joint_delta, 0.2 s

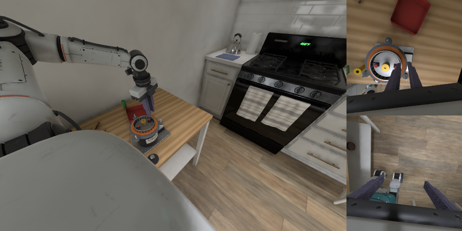R joints 139 52 -103 121 -51 97 -111, 313 -202 355, 0 0 -100, 0 -100 0, 128. L joints -1 109 -9 112 100 -70 125, 377 475 173, 9 5 -99, 96 27 10, 21. Torso joints 367. Base. Head 45 42. Camera 129 59 563, 53 52 -67, 71 -71 0

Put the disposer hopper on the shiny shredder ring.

L522514508495526475490500 B500500500
